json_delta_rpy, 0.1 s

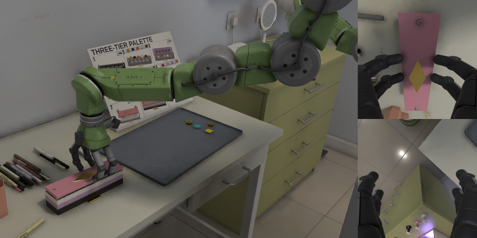R 436 -259 203, 0 0 -100, 60 80 0, 126, tips 18 -74 147, 18 74 147, -18 74 147, -18 -74 147. L 443 537 59, 0 1 -100, -99 -16 0, 46, tips 18 32 135, 18 -30 135, -18 -30 135, -18 31 135. Base. Camera -418 964 695, 69 -57 -44, -61 -79 6

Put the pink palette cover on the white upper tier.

{"left": {"position": {"x": 0.0, "y": 0.0, "z": -1.5}, "grip": 0.25}}
